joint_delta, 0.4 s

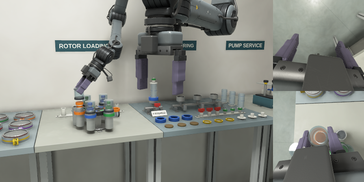R joints -26 43 -38 104 34 -39 48, 309 -340 191, 61 -21 -77, -33 -94 0, 44. L joints 13 2 4 87 6 -100 -10, 505 294 301, 0 0 -100, 0 -100 0, 94. Torso joints 757. Base. Camera 957 655 394, -71 -68 -18, -69 72 0

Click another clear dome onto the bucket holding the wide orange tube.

R512481495462493521504490
